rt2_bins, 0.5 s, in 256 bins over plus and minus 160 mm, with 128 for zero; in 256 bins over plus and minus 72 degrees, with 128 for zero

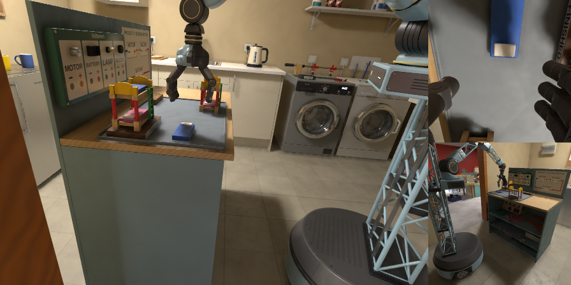R 762 349 949, 1 0 -100, 93 37 0, 105, tips 0 -66 176, 30 63 178, 0 63 178, -30 62 178. Base. Camera 317 1088 1139, 38 -83 -40, -89 -44 8

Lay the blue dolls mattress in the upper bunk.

0 111 189 95 128 128 128 79 128 128 128 128 128 128 128 128 128 128 128 128 128 128 128
